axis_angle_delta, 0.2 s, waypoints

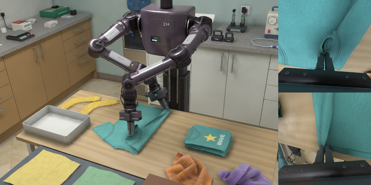R 247 70 27, 0 50 -86, -1 -86 -50, 4. L 562 3 33, 30 15 -94, -9 99 13, 3. Base. Camera 1690 683 985, -77 -42 -47, -46 89 -5

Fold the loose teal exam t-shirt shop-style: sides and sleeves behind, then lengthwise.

right position: 0.0 0.3 0.4; rotation: -1.00 -0.01 0.00 0.7; gripper: 0.4
left position: 0.1 0.5 1.7; rotation: -0.34 0.85 -0.40 1.3; gripper: 0.4
base: 0.0 0.0 0.0
